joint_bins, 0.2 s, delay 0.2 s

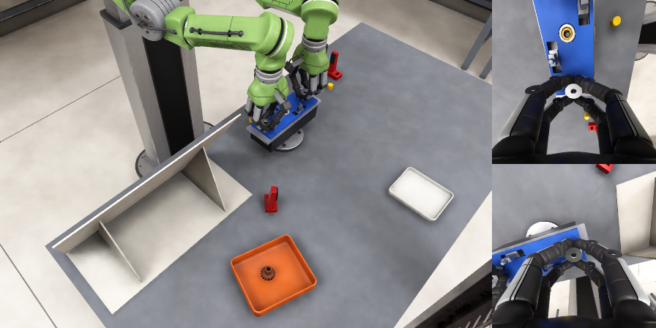R joints -15 -4 50 59 131 134 -109, 507 -84 120, 0 0 -100, -27 -96 0, 0, tips 19 -8 147, 18 8 147, -18 8 147, -18 -8 147. L joints -16 1 39 68 127 139 136, 505 77 119, 0 0 -100, -99 12 0, 0, tips 19 7 146, 18 -9 147, -18 -7 147, -18 7 147. Torso joints 847. Base. Camera 948 -594 828, -43 43 -80, 70 71 1

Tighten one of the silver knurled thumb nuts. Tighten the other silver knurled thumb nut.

128 134 116 137 124 135 204 0 128 129 127 128 126 127 128 126 127 128 130 127 128 121 145 113 134 119 53 0 128 126 127 128 130 127 128 130 126 128 126 126 128 128 128 128
